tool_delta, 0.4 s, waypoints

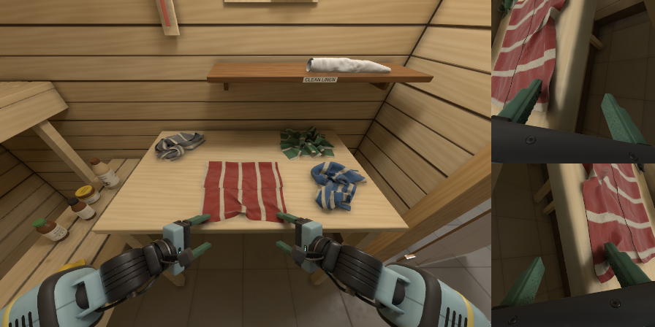R 108 483 235, -54 54 65, 0 -77 64, 80. L -120 483 230, 54 53 65, 0 77 -63, 79. Base. Head 0 42. Camera 1264, 0 67 74, 100 0 0

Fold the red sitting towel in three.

R500495497500499499499 L498504496499500499499 E499500
